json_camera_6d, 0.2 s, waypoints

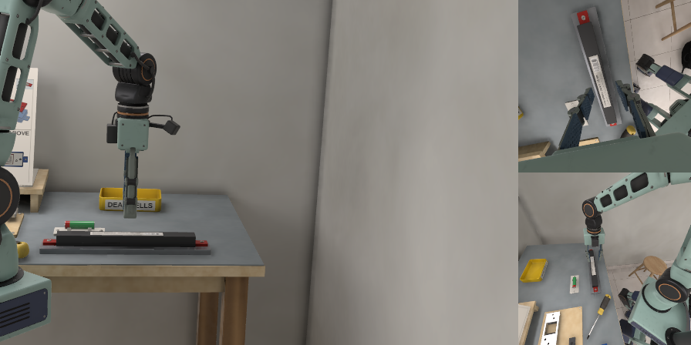R -267 65 1780, -7 98 21, 19 22 -96, 52. Base. Camera 566, 6 -97 -22
{"arm": {"position": [-0.267, 0.065, 1.780], "rotation": [0.980, 0.025, 0.196, 0.186, 0.217, -0.958], "gripper": 0.052}, "base": [0.000, 0.000, 0.000]}

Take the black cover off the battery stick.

{"arm": {"position": [-0.268, 0.067, 1.782], "rotation": [0.980, 0.026, 0.197, 0.187, 0.223, -0.957], "gripper": 0.052}, "base": [0.000, 0.000, 0.000]}
